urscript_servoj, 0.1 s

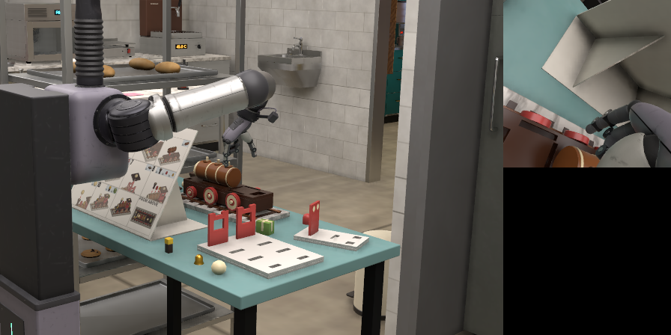R joints 108 22 69 76 -47 -79 -117, 509 -1 164, 33 8 -94, -88 37 -28, 48, tips 13 -2 104, 13 81 106, 5 37 62, -9 34 55. Torso joints 829. Base. Camera -837 -1593 615, 64 73 -22, 76 -65 2
servoj([1.8833, 0.3910, 1.2107, 1.3293, -0.8247, -1.3867, -2.0442])
rq_move(104)
set_thumb([0.013, -0.002, 0.104])
set_index([0.013, 0.081, 0.106])
set_middle([0.005, 0.037, 0.062])
set_ring([-0.009, 0.034, 0.055])
set_torso([0.829])
set_base([0.000, 0.000, 0.0000])

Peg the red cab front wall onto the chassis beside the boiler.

servoj([1.8936, 0.5667, 1.1475, 1.2899, -0.7490, -1.4475, -1.9248])
set_middle([0.005, 0.037, 0.061])
set_ring([-0.009, 0.033, 0.055])
set_base([0.000, 0.000, 0.0001])
